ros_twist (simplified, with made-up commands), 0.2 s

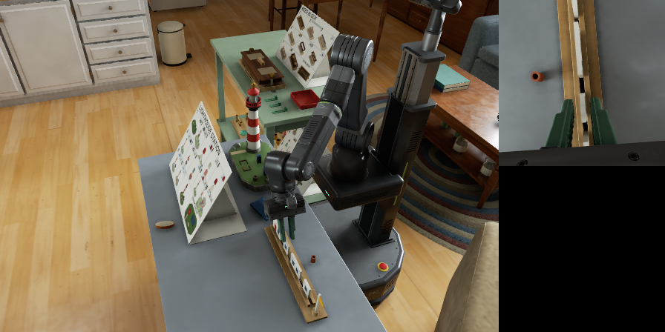R 470 347 827, 0 37 -93, 100 -1 0, 18. Base. Camera 814 1058 1739, -24 -74 -63, -95 31 -1

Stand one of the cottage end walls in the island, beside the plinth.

twist: {linear: {x: 0.003, y: -0.002, z: -0.101}, angular: {x: 0.00, y: 0.00, z: 0.00}}
gripper: {position: 0.018}
cmd_vel: {linear: {x: 0.000, y: 0.000}, angular: {z: 0.00}}
